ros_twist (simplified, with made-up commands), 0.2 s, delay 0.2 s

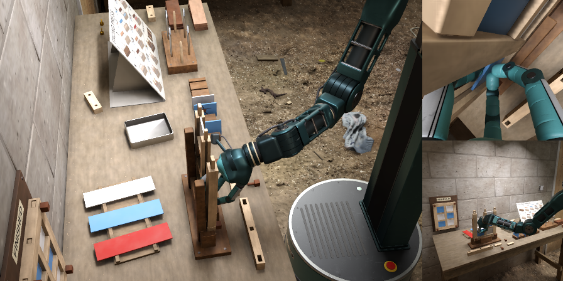R 599 339 928, 52 3 -85, -85 -8 -52, 5, tips 0 -17 155, 7 4 150, -7 4 151. Base. Camera 662 1165 1926, -6 -72 -70, -100 9 -2

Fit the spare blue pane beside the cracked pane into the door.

twist: {linear: {x: 0.000, y: 0.000, z: 0.000}, angular: {x: 0.00, y: 0.00, z: 0.00}}
gripper: {position: 0.028}
thumb: {thumb_x: 0.000, thumb_y: -0.011, thumb_z: 0.000}
index: {index_x: 0.012, index_y: 0.007, index_z: 0.000}
middle: {middle_x: -0.015, middle_y: 0.009, middle_z: 0.001}
cmd_vel: {linear: {x: 0.000, y: 0.000}, angular: {z: 0.00}}
